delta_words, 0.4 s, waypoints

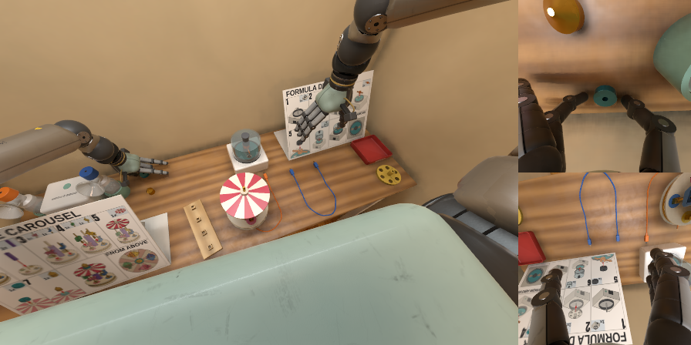R 201 399 407, 0 100 0, -96 0 -27, 126, tips 0 -75 145, 23 74 147, 0 74 147, -23 74 147. L -507 648 388, -4 98 20, -98 0 -19, 49, tips 0 34 145, 23 -102 130, 0 -32 147, -23 -102 129. Base. Camera 667, 0 86 52, 100 0 0

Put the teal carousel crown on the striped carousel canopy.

R right 0 L right 1 away 1 close 10t500493500i500500500m500507500r500501500 B500500500
